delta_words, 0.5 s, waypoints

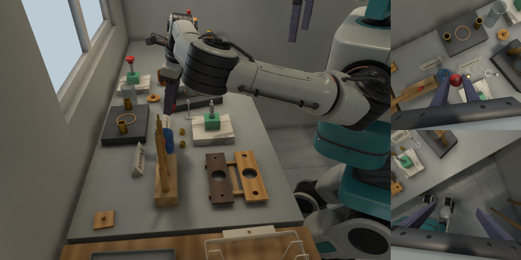R 345 349 1016, 0 100 0, 55 0 84, 128. L -99 489 781, -21 98 5, 23 0 97, 37. Base. Camera 636, -2 60 80, 100 4 0

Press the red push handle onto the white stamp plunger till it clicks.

R up 1 tipaway 0 L right 108 up 25 away 46 cw 5 close 9 B500500500
